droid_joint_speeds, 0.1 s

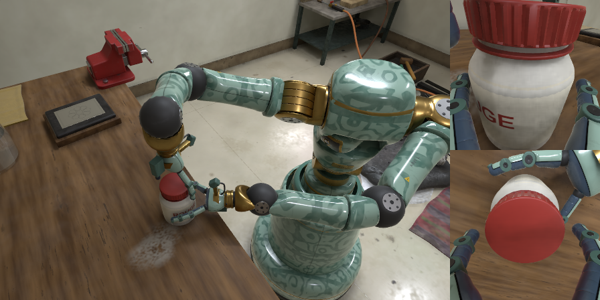R joints 154 72 -121 90 -76 108 127, 394 -382 96, 0 0 -100, 36 93 0, 79, tips 0 -45 96, 0 45 96. L joints 85 -23 -81 64 -135 11 -68, 389 -379 46, 17 -98 -7, -99 -17 0, 83, tips 0 50 96, 0 -50 97. Torso joints 152. Camera 738 -198 568, -69 -16 -70, -23 97 0

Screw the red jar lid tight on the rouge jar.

[0.13, -0.09, 0.11, -0.13, 0.00, 0.20, -0.04, 0.05, 0.000, 0.000, 0.000, 0.000, 0.000, 0.000, -0.27, 0.39, 0.23, 0.69, -0.30, 0.36, 0.01, 0.00, 0.000, 0.000, 0.000, 0.000, 0.000, 0.000, 0.000]
